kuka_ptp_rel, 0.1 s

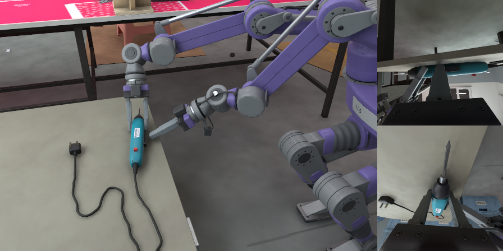R joints 18 74 95 39 84 -105, 670 -276 417, 10 57 -82, -98 17 0, 40. L joints -35 62 135 -57 30 58, 629 -219 419, 85 -15 -50, 17 98 0, 0. Torso joints 11. Camera 741 629 1026, -21 -80 -56, -97 26 0

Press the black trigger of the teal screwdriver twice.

R: GRIP(0.0)
L: PTP_REL {A1 0.16, A2 0.32, A3 -0.68, A4 0.15, A5 -0.14, A6 -0.18}
L: GRIP(0.4)
